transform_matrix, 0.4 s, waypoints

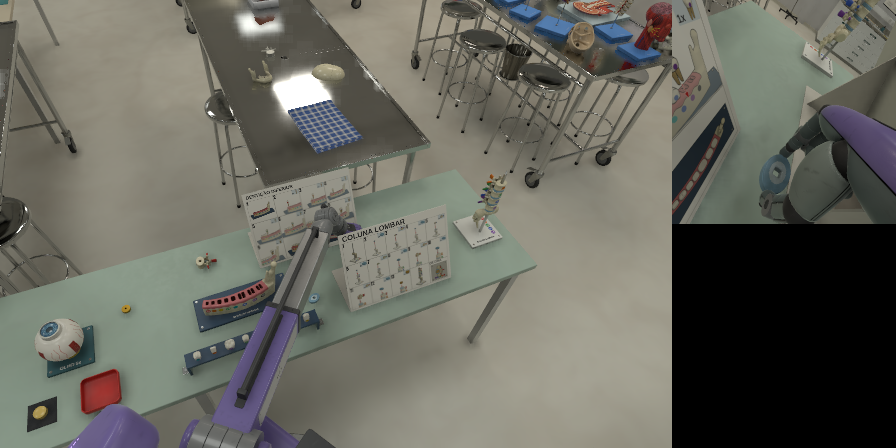R 247 -827 80, 8 -4 -100, -66 -75 -3, 21, tips 15 16 122, 15 73 123, 7 32 74, -8 29 67, -17 31 59. Base. Camera -250 70 1390, 34 -55 -76, -83 -56 3
matrix: 0.742 -0.665 0.084 0.247 -0.664 -0.747 -0.038 -0.827 0.088 -0.028 -0.996 0.080; gripper: 0.021; thumb: 0.015 0.016 0.122; index: 0.015 0.073 0.123; middle: 0.007 0.032 0.074; ring: -0.008 0.029 0.067; little: -0.017 0.031 0.059
base: 0.000 0.000 0.000

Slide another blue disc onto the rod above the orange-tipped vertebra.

matrix: 0.721 -0.687 0.084 0.242 -0.687 -0.726 -0.039 -0.833 0.088 -0.029 -0.996 0.188; gripper: 0.006; thumb: 0.016 0.024 0.121; index: 0.016 0.064 0.122; middle: 0.007 0.032 0.073; ring: -0.008 0.029 0.065; little: -0.017 0.030 0.060
